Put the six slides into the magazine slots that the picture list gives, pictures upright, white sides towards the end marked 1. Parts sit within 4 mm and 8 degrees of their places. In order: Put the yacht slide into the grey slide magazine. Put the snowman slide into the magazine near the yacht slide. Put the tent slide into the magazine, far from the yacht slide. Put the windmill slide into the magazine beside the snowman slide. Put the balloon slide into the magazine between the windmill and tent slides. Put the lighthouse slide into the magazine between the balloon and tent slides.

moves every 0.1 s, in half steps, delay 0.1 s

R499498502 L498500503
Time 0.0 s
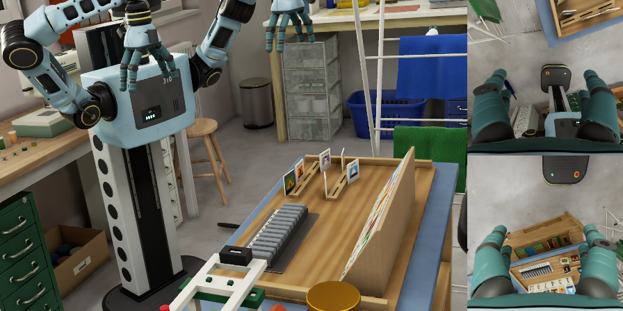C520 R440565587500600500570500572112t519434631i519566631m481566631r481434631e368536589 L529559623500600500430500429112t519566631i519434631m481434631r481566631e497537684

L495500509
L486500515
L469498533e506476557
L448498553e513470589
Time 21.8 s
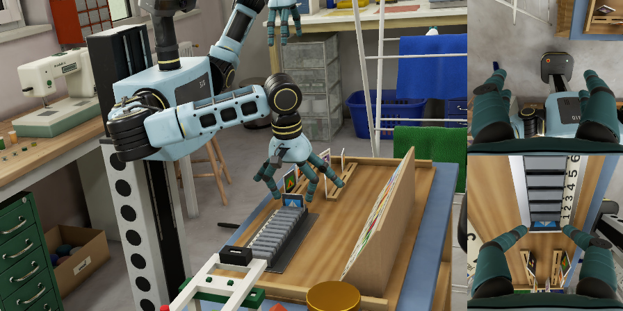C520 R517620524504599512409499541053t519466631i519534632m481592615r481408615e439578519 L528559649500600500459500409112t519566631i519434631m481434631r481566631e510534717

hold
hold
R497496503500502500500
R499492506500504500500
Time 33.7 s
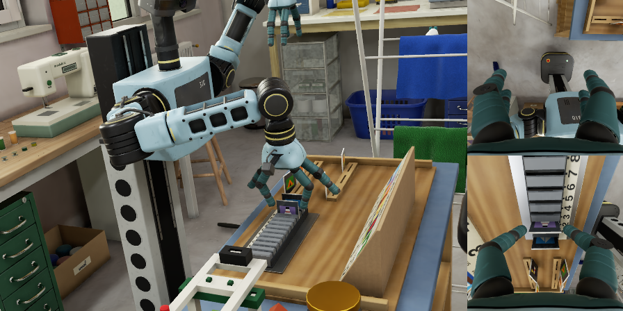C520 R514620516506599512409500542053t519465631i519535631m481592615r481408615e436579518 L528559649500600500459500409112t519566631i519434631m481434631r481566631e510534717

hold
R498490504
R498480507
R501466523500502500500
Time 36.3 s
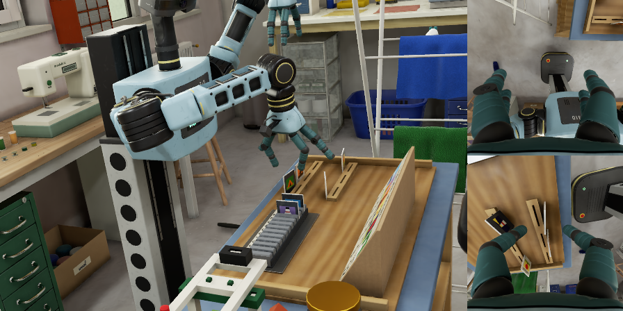C520 R519616557508599511419500558053t519466631i519535631m481592615r481408615e445574521 L528559649500600500459500409112t519566631i519434631m481434631r481566631e510534717

R497506500
R497514500
R498518501
R498522501
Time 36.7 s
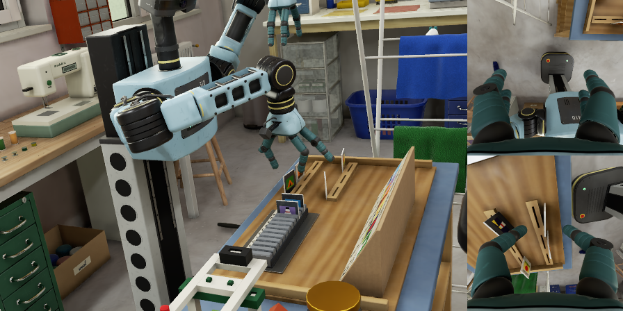C520 R519617557508599511419500558053t519466631i519535631m481592615r481408615e445574521 L528559649500600500459500409112t519566631i519434631m481434631r481566631e510534717

R500522503
R498520501
R498514501
R498508501
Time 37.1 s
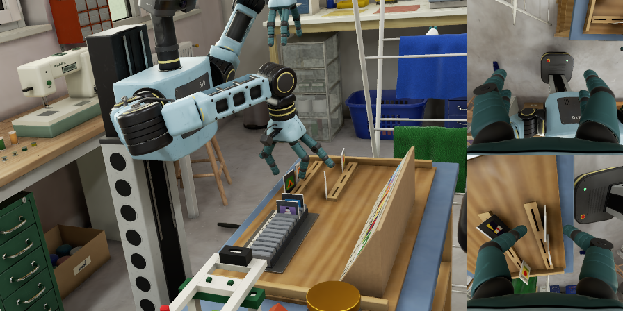C520 R519621557508599511419500558053t519466631i519535631m481592615r481408615e445576521 L528559649500600500459500409112t519566631i519434631m481434631r481566631e510534717

hold
hold
hold
Rt500509500i500492500
Rt500512502i500494502
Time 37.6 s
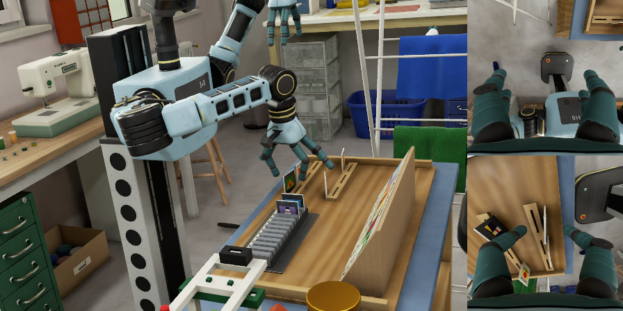C520 R519622557508599511419500558052t519466631i519534631m481592615r481408615e445576521 L528559649500600500459500409112t519566631i519434631m481434631r481566631e510534717

Rt500513501i500492501
Rt500514500i500491500
Rt500515498i500490499
Rt500514498i500490499
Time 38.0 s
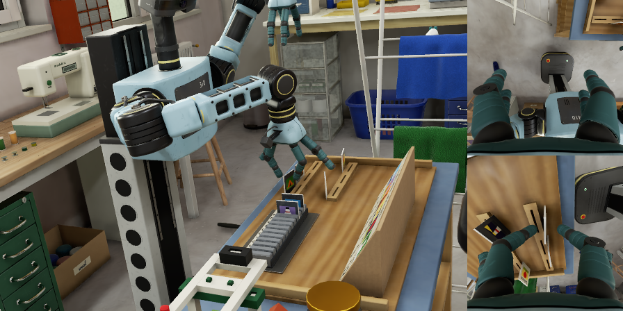C520 R519622557508599511419500558025t519483632i519524632m481592615r481408615e445576521 L528559649500600500459500409112t519566631i519434631m481434631r481566631e510534717

Ri500490499
Ri500491499
Ri500491499
Ri500491498
